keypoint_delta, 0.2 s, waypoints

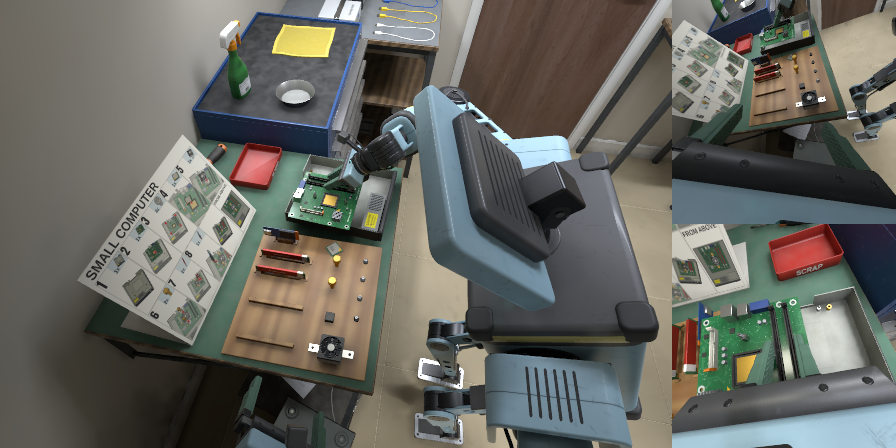R -12 804 730, -66 73 17, 25 0 97, 28. L -75 664 125, 2 58 81, 82 46 -35, 110. Base. Camera 911, 0 81 59, 100 0 0

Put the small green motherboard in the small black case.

R507515517507500527494501473 L500500500 B500500500
